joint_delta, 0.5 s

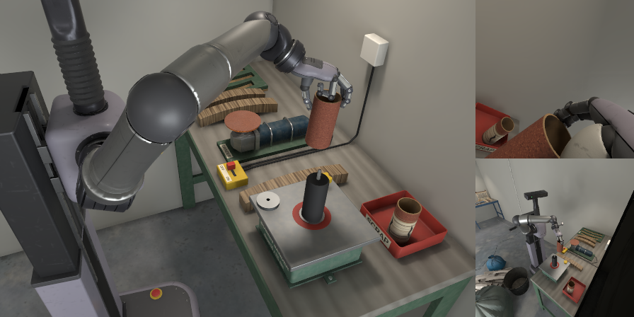R joints 156 31 51 104 91 75 -96, 519 -113 385, 24 -10 -97, 89 -39 26, 52, tips 13 7 104, 20 71 105, 5 72 105, -9 36 46. Torso joints 754. Base. Camera 181 -729 803, 18 75 -64, 97 -24 0

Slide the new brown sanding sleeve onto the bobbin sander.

R500499500500500500500485t500514499i499494500m500493499r500500500 B498494470
